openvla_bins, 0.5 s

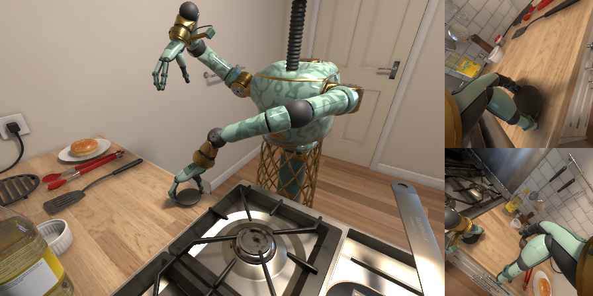R -138 -189 623, 4 87 48, -63 40 -67, 81, tips 13 -10 103, 18 89 104, 3 90 105. L -103 141 647, 2 88 48, 92 -21 34, 69, tips 12 2 105, 17 -79 106, 3 -79 105. Camera 452, -3 -88 -48

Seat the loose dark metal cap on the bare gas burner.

130 126 129 128 128 128 255 128 128 128 128 128 128 128 128 128 154 93 81 126 104 115 171 128 128 128 128 128 128 128 128 128
